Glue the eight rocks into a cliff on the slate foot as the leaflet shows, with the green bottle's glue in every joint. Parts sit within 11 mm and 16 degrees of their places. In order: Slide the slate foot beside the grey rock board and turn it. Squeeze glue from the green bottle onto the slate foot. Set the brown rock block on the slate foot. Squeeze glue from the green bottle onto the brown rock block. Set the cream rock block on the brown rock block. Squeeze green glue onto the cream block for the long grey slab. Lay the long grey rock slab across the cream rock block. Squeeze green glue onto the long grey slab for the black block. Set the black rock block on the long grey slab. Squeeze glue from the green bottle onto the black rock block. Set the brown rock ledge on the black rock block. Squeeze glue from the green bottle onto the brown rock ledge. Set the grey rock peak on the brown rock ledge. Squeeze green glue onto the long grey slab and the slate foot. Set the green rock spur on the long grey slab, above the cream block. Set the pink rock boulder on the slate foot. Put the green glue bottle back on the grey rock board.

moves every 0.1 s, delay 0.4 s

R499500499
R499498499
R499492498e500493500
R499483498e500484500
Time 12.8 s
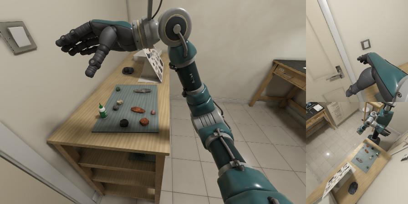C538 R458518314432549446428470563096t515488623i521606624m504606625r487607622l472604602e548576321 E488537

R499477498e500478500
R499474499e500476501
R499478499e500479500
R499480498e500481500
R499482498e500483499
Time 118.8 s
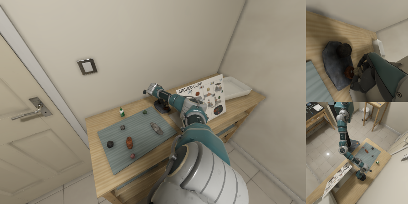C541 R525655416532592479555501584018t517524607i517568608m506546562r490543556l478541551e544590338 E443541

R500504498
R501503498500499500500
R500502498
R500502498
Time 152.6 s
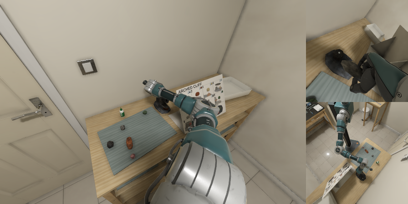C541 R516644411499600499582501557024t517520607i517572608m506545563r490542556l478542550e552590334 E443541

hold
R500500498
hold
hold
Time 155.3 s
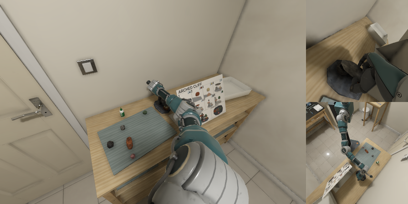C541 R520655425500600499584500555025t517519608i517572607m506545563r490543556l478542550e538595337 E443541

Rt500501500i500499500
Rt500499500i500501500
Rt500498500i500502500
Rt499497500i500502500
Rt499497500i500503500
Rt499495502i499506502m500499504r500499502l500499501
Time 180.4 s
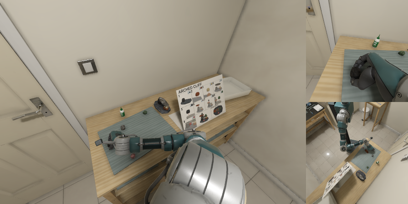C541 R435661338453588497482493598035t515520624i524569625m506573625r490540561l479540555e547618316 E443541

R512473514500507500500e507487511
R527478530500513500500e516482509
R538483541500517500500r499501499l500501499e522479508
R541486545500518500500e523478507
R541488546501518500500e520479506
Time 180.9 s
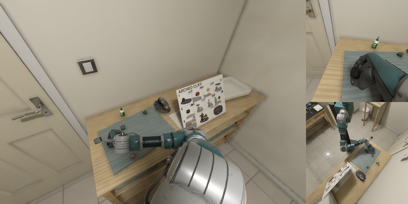C541 R436656338453588497483494598035t515520624i524569625m506573625r490541558l479540553e547616319 E443541

R540488545501519500500r500502499e518480506
R540488545500519500500e515481505
R540487546500519500500e512483505
R541487545501520499500e509486504
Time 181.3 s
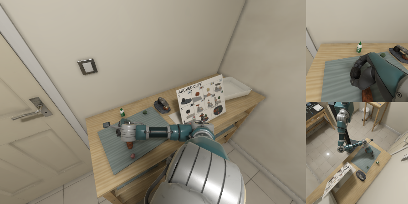C541 R450648355453588508505494600035t515520624i524569625m506573625r490542556l478541551e554608322 E443541

R541487545501520499500e505489504
R540487545501521500500e502492504
R540487545500522500500e498494505
R540487545500522500500e494496507
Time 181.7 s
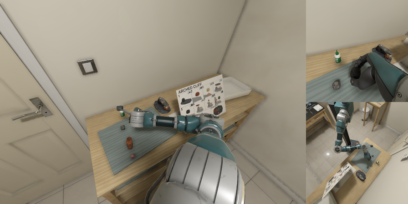C541 R467644376457588520533494594035t515520624i524569625m506573625r490543556l478542551e561600324 E443541

R540487546501522499500e490497509
R540491546501522499500e485499510
R540495546500522500500e481501510
R538506543500521500500e476505510
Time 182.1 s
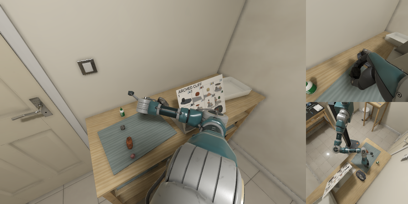C541 R485639397466588533560494580035t515521624i524569625m506573625r490543556l478542551e562596326 E443541

R535515539501519499500e472508509
R526519530501514499500
R517518519501508500500
R508512509501504500500
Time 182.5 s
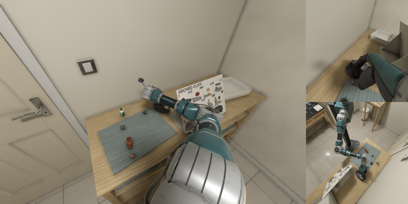C541 R502635418478588542582494556035t515521624i524569625m506573625r490543556l478542551e556595330 E443541

hold
hold
hold
hold
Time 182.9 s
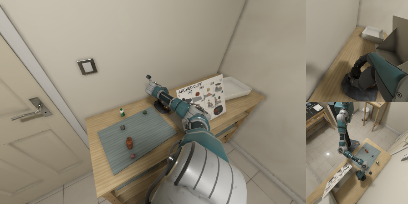C541 R514642432487588545592494538035t515521624i524569625m506573625r490543556l478542551e547598332 E443541

R501501498
R501502498
R502503498500499500500
R501504497
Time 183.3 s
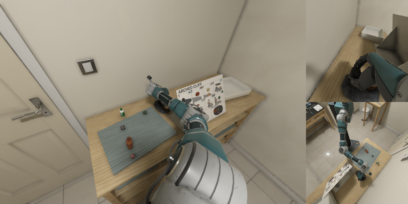C541 R515644433488588546593493536035t515521624i524569625m506573625r490543556l478542551e545599333 E443541

R501504497
R501503497500499500500
R501503498
R501502498
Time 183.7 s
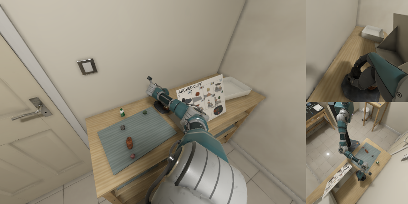C541 R515645433488588546593493537035t515521624i524569625m506573625r490543556l478542551e546599332 E443541

R500502498
R500502498
R500503498
R500499498
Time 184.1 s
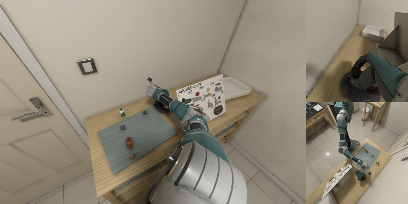C541 R515647432488588546592493538035t515521624i524569625m506573625r490543556l478542551e546599332 E443541

hold
hold
hold
hold
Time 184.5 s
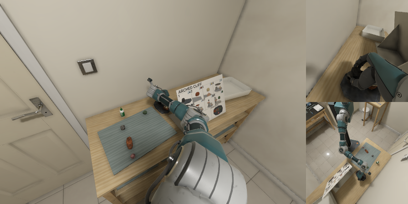C541 R515648433488588546592493538036t515521624i524569625m506573625r490543556l478542551e546600332 E443541

hold
Rt500512498i499495499m500494498
Rt500502500i500499500m500499500
Rt500499500i500501500m500501500
R501499499t500499500i500501500m500501500
Rt500498500i500502500m500502500
Rt500498500i500503500m500503500
Rt500496500i500507500m500505500r500498502l500499502
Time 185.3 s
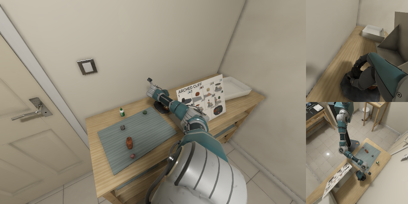C541 R515647432488588546592493538038t515519624i524570626m506574625r490543556l478542551e546600332 E443541

Rt500497500m500503500r500499504l500499503
Rt500499500m500501500r500498507l501497504
Rl501499505
Rr500500504
Rr500500502l500500503
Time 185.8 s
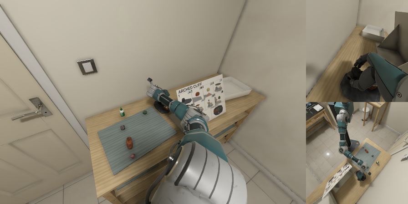C541 R515648433488588546592493538046t515516624i524576626m506578625r490542557l478541552e546600332 E443541

Rr500500502
R500499498l500500502
hold
Rr500499501
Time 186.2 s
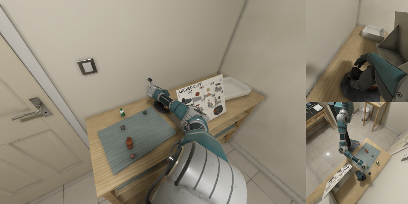C541 R515647433488588546592493538048t515515624i524578626m506579625r490541564l479539557e546600332 E443541

hold
R501499497
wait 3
R500484498501499500500
R499470497501498501500
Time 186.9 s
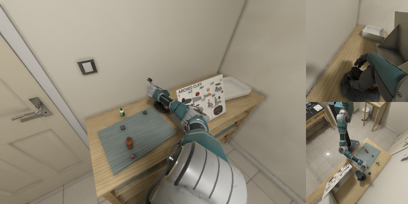C541 R516648432488588546592493538048t515515624i524578626m506579625r490540566l478539559e546600331 E443541

R493459492504494504500
R483459486507490508500
R468474476509487510500e524496490
R456494468510485511500t500498500i500502500m500502500e517508485
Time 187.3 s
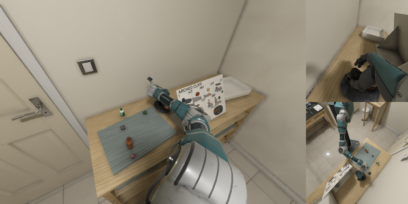C541 R515643432487588546592493539048t515515624i524578626m506579625r490540566l478539559e547599331 E443541

R450507465510484511500e510519482
R449510466510484512500e506523481
R450512466511483513500e504524479
R451513466512482513500e502525477
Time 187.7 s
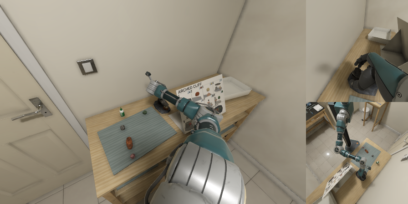C541 R505631425470580551585499552048t515515624i524578626m506579625r490540566l478539559e557595330 E443541

R452516466512482514500e498527476
R453520468512482514500e493531474
R458528472511484512500e486533472
R464533476509487510500e481533471
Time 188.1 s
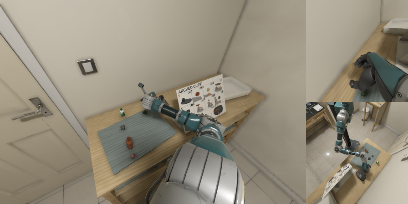C541 R482634411444564552570503572051t515514624i524580626m506581625r490540566l478539559e560604321 E443541

R473530481506491507500
R483523487503495504500
R493513493
R499504497501499500500
